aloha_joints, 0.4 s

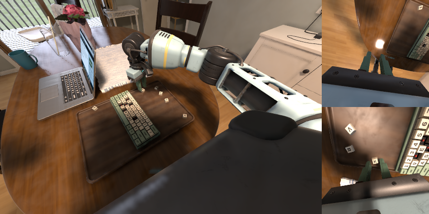R joints 116 22 -80 66 -100 94 18, 641 -158 41, 0 0 -100, -43 90 0, 25. L joints 153 57 -88 118 -62 106 -109, 405 263 259, -1 0 -100, 11 -99 0, 25. Torso joints 301. Base. Camera 211 -36 429, 53 -29 -79, -48 -88 0
[2.674, 1.001, -1.534, 2.058, -1.081, 1.846, -1.894, 0.23, 2.026, 0.379, -1.388, 1.158, -1.741, 1.644, 0.311, 0.23, 0.301, 0.000, 0.000, 0.000]

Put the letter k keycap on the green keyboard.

[2.674, 1.001, -1.534, 2.058, -1.081, 1.846, -1.894, 0.23, 2.004, 0.377, -1.396, 1.151, -1.754, 1.619, 0.307, 0.23, 0.301, 0.000, 0.000, 0.000]
